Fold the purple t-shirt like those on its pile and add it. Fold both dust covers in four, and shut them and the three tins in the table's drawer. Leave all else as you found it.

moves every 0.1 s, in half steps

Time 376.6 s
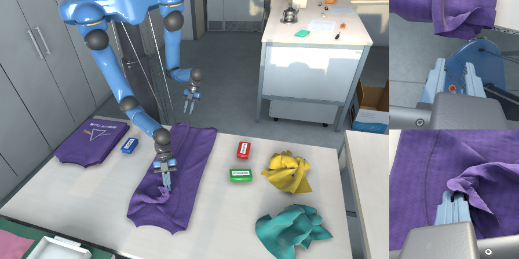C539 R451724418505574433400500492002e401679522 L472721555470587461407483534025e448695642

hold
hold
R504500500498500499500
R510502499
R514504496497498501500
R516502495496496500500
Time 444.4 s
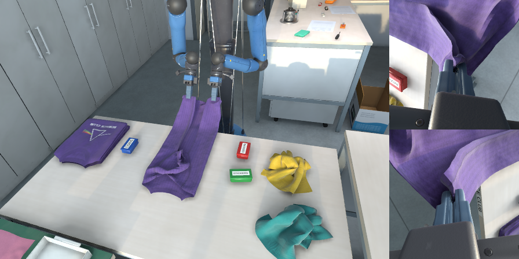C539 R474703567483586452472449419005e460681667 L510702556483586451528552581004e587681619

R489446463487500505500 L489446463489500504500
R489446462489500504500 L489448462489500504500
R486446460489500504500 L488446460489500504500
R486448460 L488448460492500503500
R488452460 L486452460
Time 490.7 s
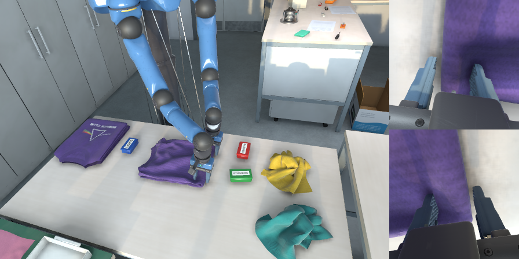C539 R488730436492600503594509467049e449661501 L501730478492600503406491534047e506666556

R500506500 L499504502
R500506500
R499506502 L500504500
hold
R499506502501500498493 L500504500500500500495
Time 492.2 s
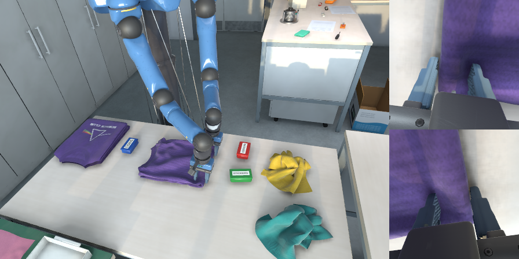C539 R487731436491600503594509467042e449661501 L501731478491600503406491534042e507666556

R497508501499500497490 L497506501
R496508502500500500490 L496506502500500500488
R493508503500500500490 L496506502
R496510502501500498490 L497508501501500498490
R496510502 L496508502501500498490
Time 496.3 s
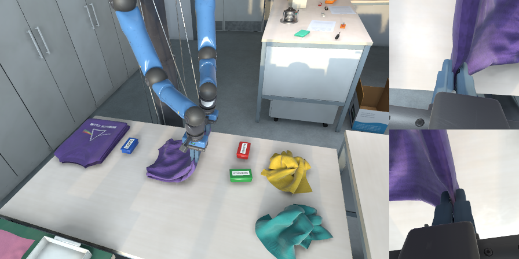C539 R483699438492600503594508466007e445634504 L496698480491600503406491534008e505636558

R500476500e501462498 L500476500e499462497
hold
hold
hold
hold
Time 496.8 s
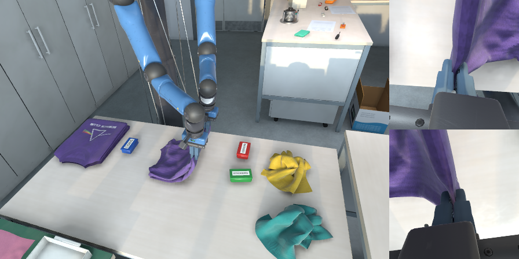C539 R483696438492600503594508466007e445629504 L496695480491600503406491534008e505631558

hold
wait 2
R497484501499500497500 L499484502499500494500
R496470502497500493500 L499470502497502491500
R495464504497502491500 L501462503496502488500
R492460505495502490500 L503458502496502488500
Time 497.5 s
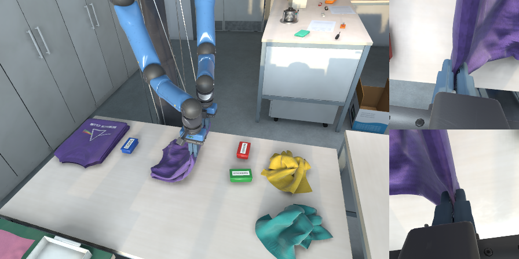C539 R482691438497600501594503466007e443631506 L496690480497600501406497534008e503632559

R493456503494502487500 L502454501495504485500
R495454504494504487500 L502452501495504485500
R497450505495504485500 L504448501494504484500
R498448506495504485500 L506448499494506484500
R500448507494508487500 L508448498494510484500
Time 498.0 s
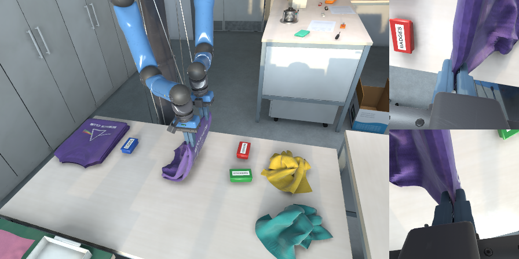C539 R481679439509600496593490464007e438636511 L497678480510599496408511537008e501633561

R500448507493514486500 L513446499494514484500
R499448509493516486500 L519446500493516486500
R501448510493516486500 L524446499493516486500
R502448511493516486500 L530446498493516486500
R503448509493516486500 L531446496493516486500
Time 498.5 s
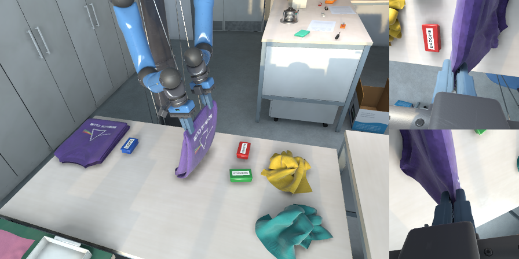C539 R481663442522596486584473452007e435638515 L503662479524596486417528549007e500634562

R503448509493516488500 L534448496493518486500
R507448512493518488500 L537448495492518487500
R515448510493518488500 L542448494490518489500
R522450510492518490500 L548448493492520490500
R527452510491518492500 L550452492492520490500
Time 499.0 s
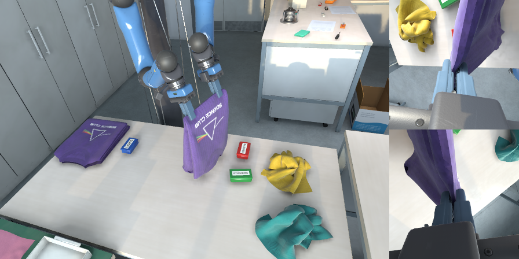C539 R483650444529593476572462442006e435639517 L512649478530592475429539559007e503634562

R528454511491518492500 L553456492492518490500
R529460510494518491500 L550462492494516491500
R529466510494518491500 L548468493493516493500
R531470511494516494500 L545474493494516494500
R533474512493516496500 L544478495494514494500
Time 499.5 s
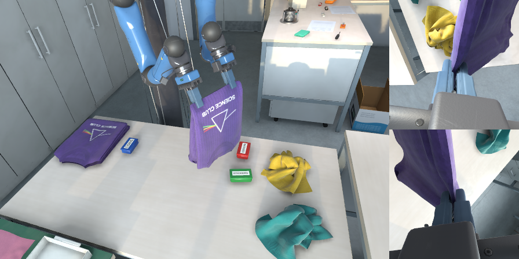C539 R493638447531588464557452433006e440639518 L528637476531587463445549568007e508634562

R534478510493514496500 L542482494495512497500
R534482510495512497500 L539486495495510497500
R531486508497512498500 L535488497495510497500
R526488508498510496500 L528490497497508498500
R516492505 L516494498
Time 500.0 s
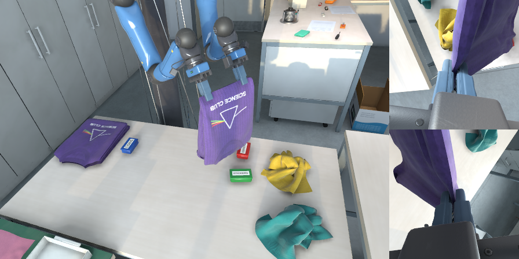C539 R501634450529586457548448429006e445637520 L537634474530585456452553570007e513634562

R503498502498502499500 L503498499501502498500
hold
hold
hold
R500498500 L502498501
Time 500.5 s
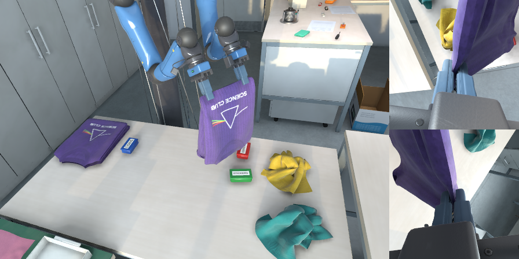C539 R502634450529585456547447429006e445637520 L538634474530585456454553571007e513634562

hold
L502498501
R499498502
hold
hold
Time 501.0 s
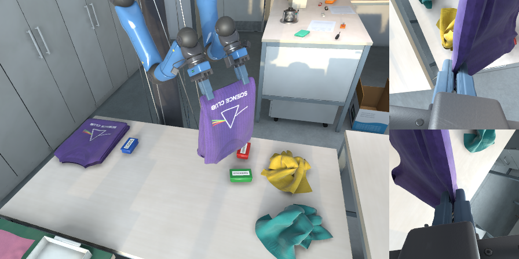C539 R502633450529585456547447429006e445637520 L539634474530585456453553571007e513634562

hold
hold
hold
R500498500
hold
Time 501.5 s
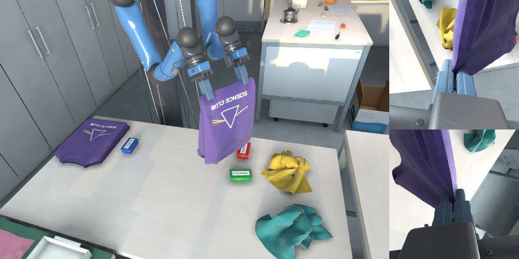C539 R502633450529585456547447429006e445637520 L539634474530585456453553571007e513634562

hold
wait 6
B499499497
B495496490
B490492480
B484487470
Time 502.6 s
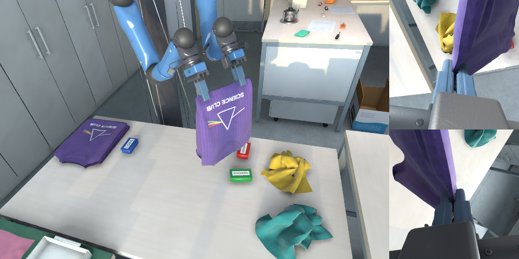C539 R496634449527585455545448428006e440637521 L534634472528585455455552573007e510634561

B479483460
B474480451
B471478444
B467476438
B465474432
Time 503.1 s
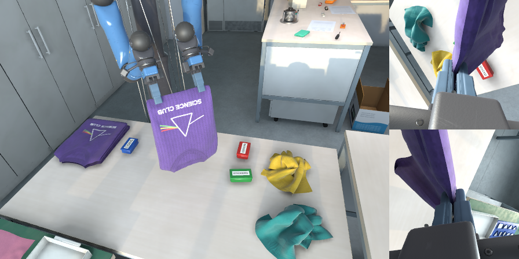C539 R448634450518585451530447420006e408637531 L489634465519585451471553580007e484634557

B462472427
B460471425
B459471423
B459470422
B460470423
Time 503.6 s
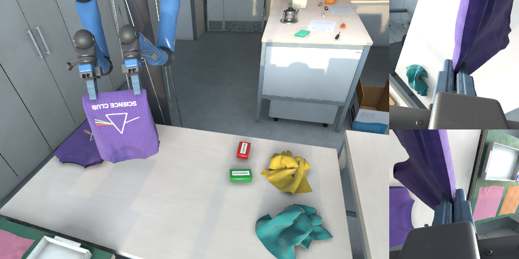C539 R380634469503585447505447415006e366637558 L424634472504585447495553585007e446634561

B461471425
B463473429
B466475434
B469477440
B473480447
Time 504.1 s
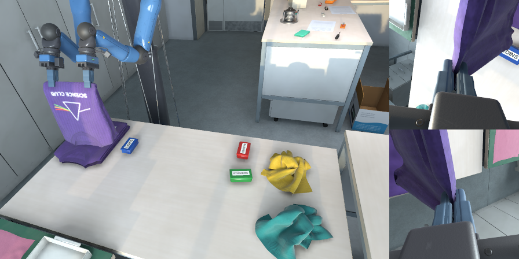C539 R326633503489585448482447417006e336637593 L369633494490585448518553583007e414634574

B477482455
B482485464
B486489473
B491493483
B497497493
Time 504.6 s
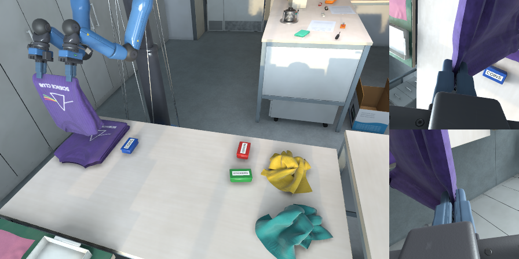C539 R304633525482585450472447420006e325637612 L345633510483585450528553580007e400634583

hold
hold
hold
hold
hold
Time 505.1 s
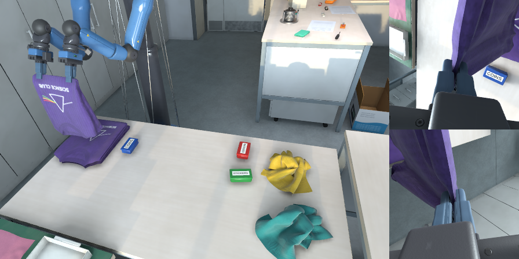C539 R304634523482585450472447420006e325637611 L346634509483585450528553580007e400634583

hold
hold
hold
hold
hold
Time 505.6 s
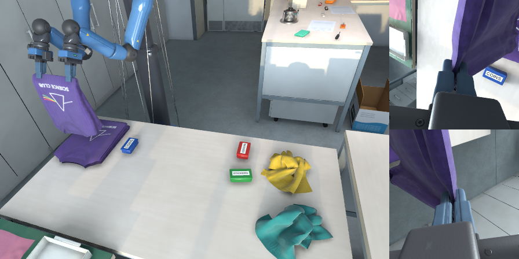C539 R304633524482585450472447420006e325637612 L345634509483585450529553580007e400634583

hold
hold
hold
hold
hold
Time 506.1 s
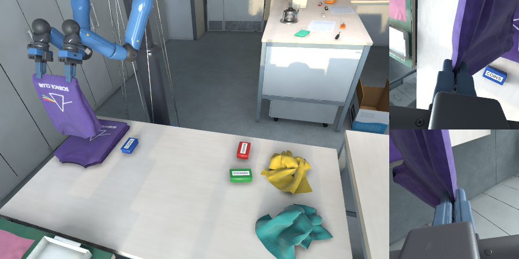C539 R304633524482585450472447420006e325637612 L345634510483585450529553580007e400634583

hold
hold
hold
hold
hold
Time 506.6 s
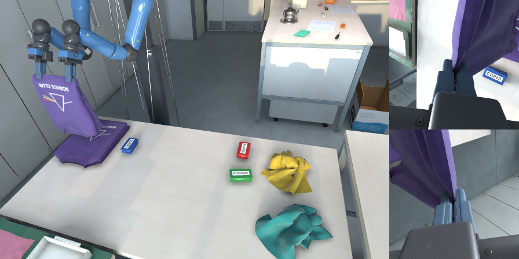C539 R304633524482585450472447420006e325637612 L345634509483585450528553580007e400634583

hold
hold
hold
hold
hold
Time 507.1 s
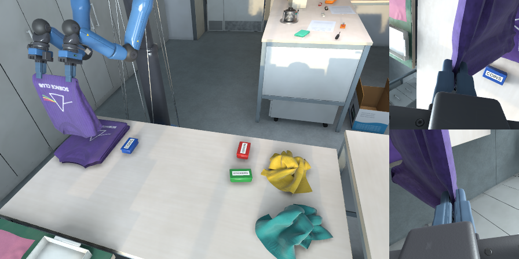C539 R304633524482585450472447420006e325637612 L345634509483585450528553580007e400634583

hold
hold
hold
hold
hold
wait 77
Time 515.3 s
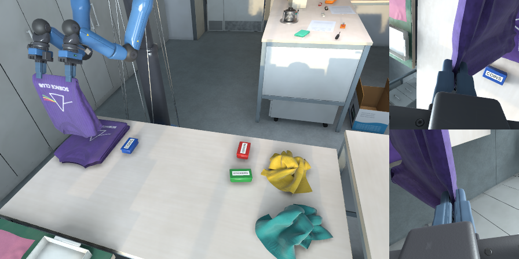C539 R304633524482585450472447420006e325637612 L345634509483585450529553580007e400634583

R502498487 L502500487
R501500472 L501500472
R500500464 L500498464
R500500460 L500500460
R500500458498500501500 L502500457498500501500
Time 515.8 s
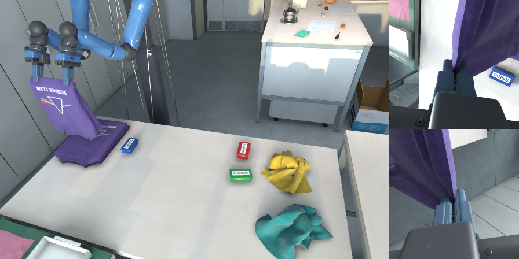C539 R304634515482585450472447420006e325634607 L345634501483585450528553580007e399631579

R499500456 L500500458
R501498455 L499498456
R500498453 L500498453
R498500452 L500500451
R497502450497500499500 L498502452498500501500
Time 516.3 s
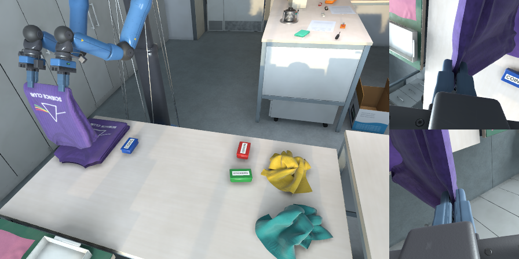C539 R303634502482585450472447420006e324629598 L345634487483585450528553580007e398627571

R496502448 L497502450
R497502450498500501500 L497502450
R497502450 L497500450499500503500
R495502451 L497502450
R493502451498500501500 L495504451498500501500
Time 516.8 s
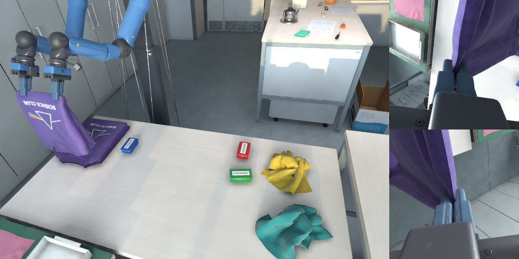C539 R302635489482584449472446420006e323621590 L344635474482584449527554580007e396620563

R493506450496500501500 L491506450
R490510448 L490508448496502501500
R488512449496502499500 L488512449
R488514453 L487516452496500501500
R488518460496500501500 L489518457
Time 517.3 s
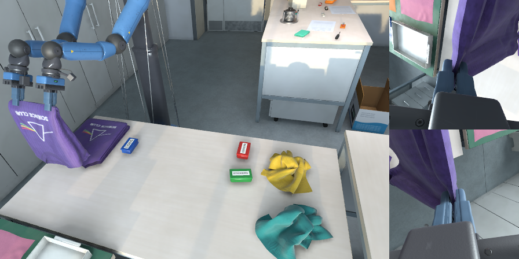C539 R300639474482583447472444422006e322612582 L341639460481583448527556579007e394611556

R489518468 L491518469496500499500
R491520476 L494520477
R494524483498500501500 L494524483
R496526489 L496526489
R499522498 L499522498
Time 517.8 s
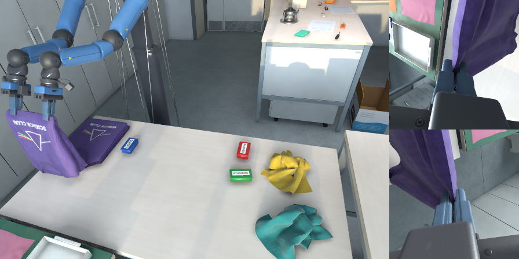C539 R297646468481582446473443422006e321606578 L339646453482582446527557578007e393605552

R503512508 L503512508
R508508523 L508506523
R514504538 L514502538
R517500547 L517502547
R518500549 L518502549
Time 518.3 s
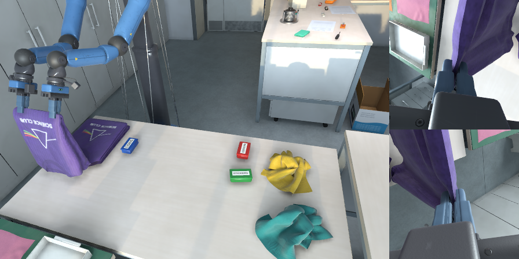C539 R300648474481582446473443423006e323615584 L341648460481582446527557577007e395614558

R514502546 L516502545
R512504540 L512504540
R513504536 L511504536
R513504536 L513504536
R513504536 L514502538
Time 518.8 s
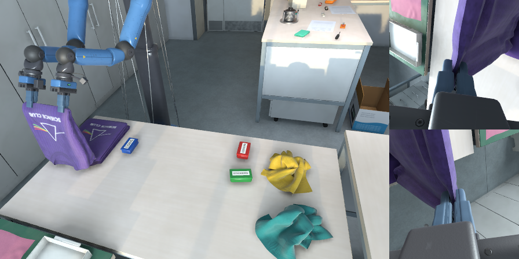C539 R304649487481582446473443423006e325625594 L345649472481582446527557577007e399624566

R514502538 L514502538
R514502538 L513504536
R513504536 L513506536498500501500
R511506532498502501500 L512506534
R511508530 L511506532
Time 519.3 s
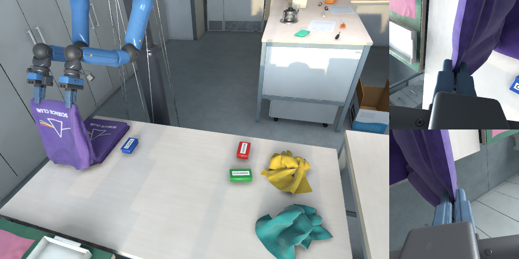C539 R308651496480581445473442423006e327631602 L349651482481581445527558577007e403631574

R511508530498500501500 L511508530498502501500
R511510530 L511510530
R511510530498500501500 L510510528498500501500
R510508528 L509508526
R507508525 L509508524498500501500
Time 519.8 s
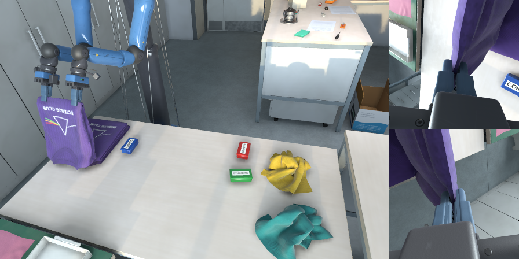C539 R310653504480580444474441424006e329637610 L351653489480581444526559576007e407636581

R506510523498500501500 L508510523
R507510521 L507508521
R507508519 L507508519
L504504511
R501500504
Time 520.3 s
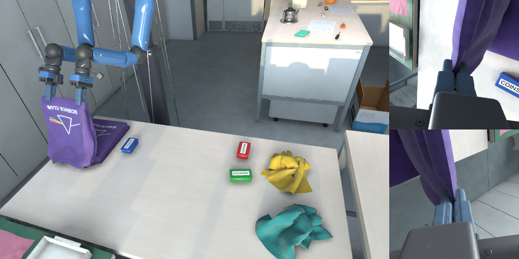C539 R312656509480580443474440424006e330639615 L353656494480580444526560576007e410639586

L500498500497500499500
hold
hold
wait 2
L499498503
R499500503
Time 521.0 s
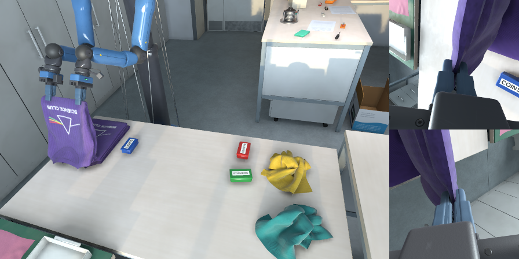C539 R312656509480580443474440424006e330639615 L353656494481580443526560575007e410639586

L499500503
hold
hold
hold
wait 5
R504504511497502499500 L503504509
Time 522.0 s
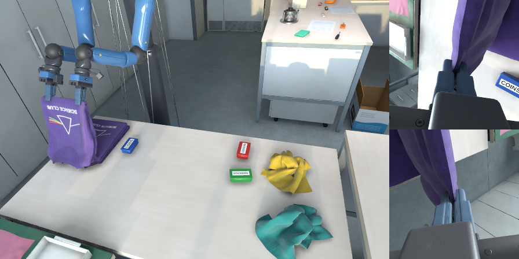C539 R312656509480580443474440424006e330639616 L353656495481580443526560575007e410639586

R507510521496502499500 L507510521498500501500
R510516528496500501500 L510516528496500501500
R511518532496500501500 L511518532496502501500
R512520534494500502500 L512520534494502502500
R510524535494500502500 L511524536
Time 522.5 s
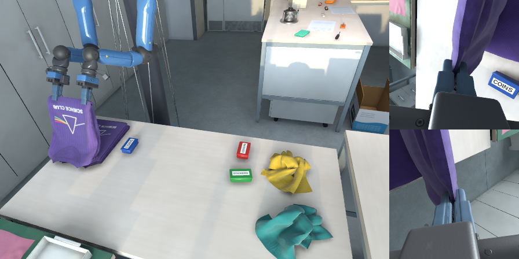C539 R315661517479577440474437427006e331643626 L356661503479578441526563573007e415643594

R511528536496500501500 L511528536496500501500
R514532538496500501500 L513530536494500502500
R514534538494502502500 L514534538494500502500
R514536540492502501500 L514536540494500502500
R514540540492500501500 L514540540492500503500
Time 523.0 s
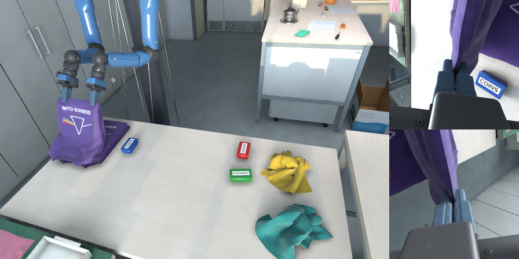C539 R318671528478574436475433431006e332647641 L360671513478574437524567570007e424646606

R512542540494500502500 L514542538492502503500
R512544538494500502500 L514546538494502502500
R513548536492500503500 L513548536494500502500
R513548536492500503500 L513548536492500503500
R513548536494500502500 L513548536492500503500
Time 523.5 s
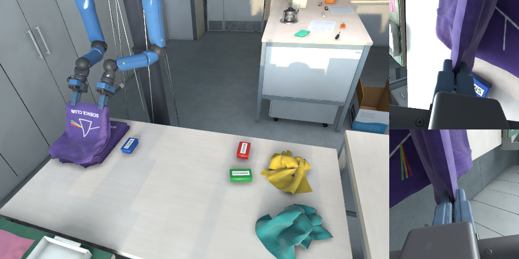C539 R321683537476570432477428434006e333648656 L363683522476570433523571566007e434648617

R512548534494500502500 L512548534492500503500
R511548532492500503500 L511548532492500503500
R511548532492500503500 L511548532492500503500
R511546530492500503500 L511546530492500503500
R509544526492500501500 L509544526494500502500
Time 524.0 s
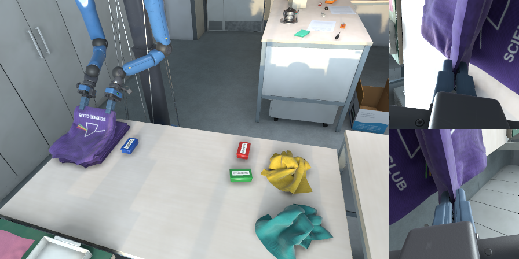C539 R325696546475565428478424439006e331647667 L366696531475565428521576561007e442647623

R509544524492500501500 L509544524494502502500
R506542523494500502500 L508542523492502503500
R507540521494500502500 L507540521492500503500
R506536517494500502500 L506536517494500502500
R505534515494500502500 L505532515494500502500
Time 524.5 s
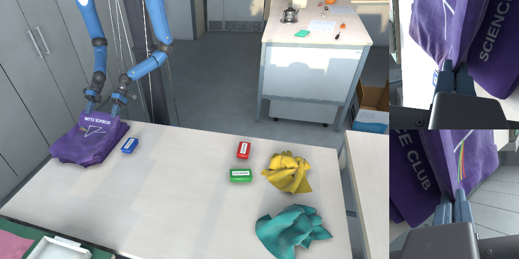C539 R327708552474560424480420444006e330646671 L368708537473560425520580556007e446647625

R502528512494500502500 L504528511
R501524510496500501500 L503524509496500501500
R502514506 L502514506
R501502502498500501500
hold
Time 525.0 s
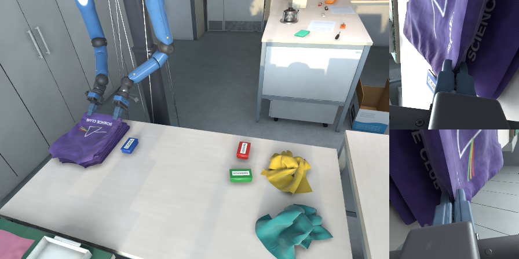C539 R327713554473557422481418446006e329646671 L369713539472557423519582554007e446647625

R500500500
hold
hold
hold
hold
R499498498 L499500498
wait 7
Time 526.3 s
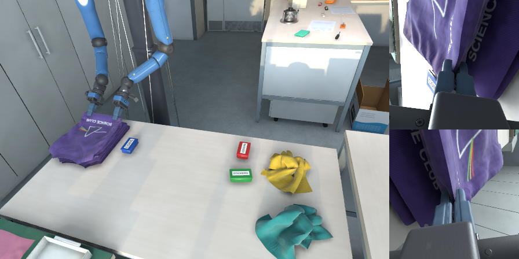C539 R327713554473557422481418446006e329646671 L369713539472558423519582554007e446647625

R502508506498500501500 L502506506498500501500
R504516511496500501500 L504514511496500501500
R504516511496500501500 L504516511494500500500
R501512508496500501500 L503512508494500500500
R499508504496500501500 L501506504494498502500
